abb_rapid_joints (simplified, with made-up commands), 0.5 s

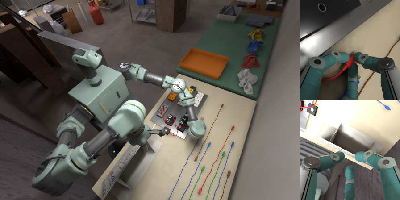R joints 123 29 -89 96 -106 130 -66, 436 -124 369, 0 0 -100, -1 -100 0, 23, tips 0 -20 147, 17 10 146, -17 9 146. L joints 90 14 -125 62 -136 111 106, 601 285 15, -2 65 -76, -1 76 65, 10, tips 0 16 147, 12 -3 144, -10 0 142. Torso joints 341. Base. Camera 623 -236 947, -40 44 -80, 82 56 -10
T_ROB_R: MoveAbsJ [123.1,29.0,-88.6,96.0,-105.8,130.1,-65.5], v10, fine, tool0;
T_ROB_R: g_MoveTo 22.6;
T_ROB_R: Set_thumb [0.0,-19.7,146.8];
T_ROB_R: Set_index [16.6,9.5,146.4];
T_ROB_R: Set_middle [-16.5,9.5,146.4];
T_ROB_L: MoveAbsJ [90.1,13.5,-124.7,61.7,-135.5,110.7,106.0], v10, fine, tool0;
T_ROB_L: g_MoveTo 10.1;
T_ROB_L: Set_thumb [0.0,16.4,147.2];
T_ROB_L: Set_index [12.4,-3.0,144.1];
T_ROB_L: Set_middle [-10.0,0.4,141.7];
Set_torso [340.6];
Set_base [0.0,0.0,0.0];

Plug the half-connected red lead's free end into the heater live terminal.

T_ROB_R: g_MoveTo 23.0;
T_ROB_R: Set_thumb [0.0,-19.8,146.8];
T_ROB_R: Set_index [16.8,9.7,146.5];
T_ROB_R: Set_middle [-16.8,9.7,146.6];
T_ROB_L: MoveAbsJ [93.6,11.4,-125.3,63.7,-134.3,115.5,106.3], v80, fine, tool0;
T_ROB_L: g_MoveTo 0.0;
T_ROB_L: Set_thumb [0.0,12.9,145.9];
T_ROB_L: Set_index [-3.5,1.1,135.2];
T_ROB_L: Set_middle [5.0,1.8,133.6];
Set_base [-0.1,0.0,0.0];
